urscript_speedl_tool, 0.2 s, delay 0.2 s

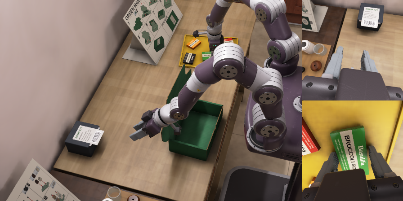R 202 1468 1584, 0 100 -1, 1 -1 -100, 67. L -151 1267 967, -74 67 8, 25 16 96, 40. Base. Camera 1489, -6 75 66, 100 7 0

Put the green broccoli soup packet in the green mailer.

speedl(in_tool([0.003, -0.001, 0.000, 0.00, 0.00, 0.00]), a=5) # right
rq_move(89) # right
speedl(in_tool([0.000, 0.000, 0.000, 0.00, 0.00, 0.00]), a=5) # left
rq_move(145) # left
set_base([0.000, 0.000, 0.00])
